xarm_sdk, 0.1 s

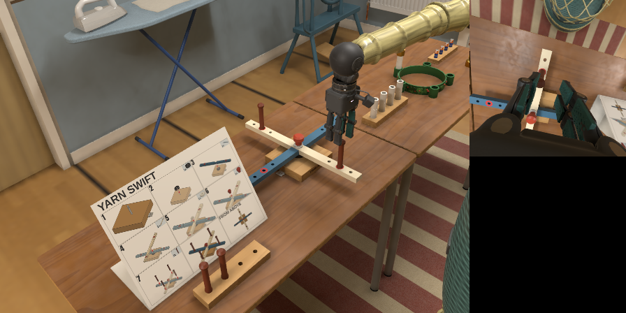R 535 -290 198, 2 1 -100, 35 94 2, 40. Base. Camera 238 751 959, 42 -67 -61, -88 -48 -9
arm.set_servo_cartesian([535.2, -289.9, 197.8, 179.0, 0.6, 159.2])
arm.set_gripper_position(301)
base.move(0.0, 0.0, 0.0)

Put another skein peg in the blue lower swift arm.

arm.set_servo_cartesian([550.6, -239.7, 214.2, 179.3, 0.6, 159.3])
